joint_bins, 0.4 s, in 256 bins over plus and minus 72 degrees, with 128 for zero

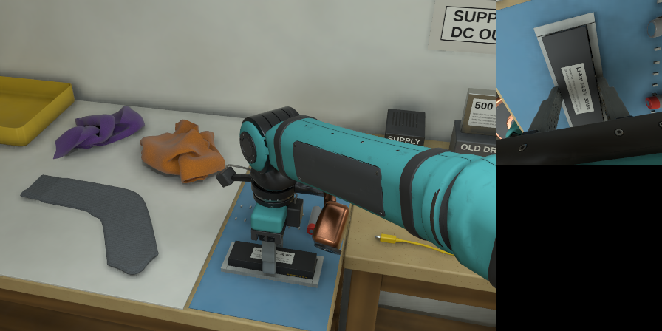R joints 25 2 106 0 73 133, 604 -256 26, 0 1 -100, 36 -93 0, 49. Camera 206 343 684, 50 -67 -55, -81 -59 -2

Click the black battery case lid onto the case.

128 128 127 128 129 128 143
